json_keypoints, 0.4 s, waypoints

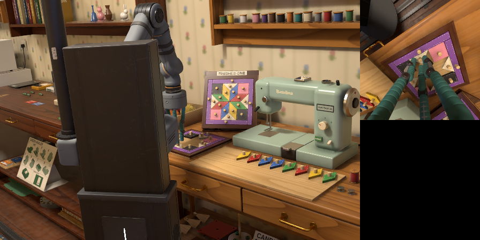R 490 13 807, 1 0 -100, 33 94 0, 22. Base. Camera -1140 -462 1376, 93 26 -28, 25 -97 -8
{"arm": {"points": [489.5, 12.9, 927.3, 483.3, -6.7, 807.3, 497.1, 32.5, 807.4]}, "base": [0.0, 0.0, 0.000]}

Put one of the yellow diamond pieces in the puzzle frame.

{"arm": {"points": [475.5, -27.8, 947.4, 470.5, -47.8, 827.3, 481.7, -7.7, 827.4]}, "base": [0.1, 0.2, 0.000]}
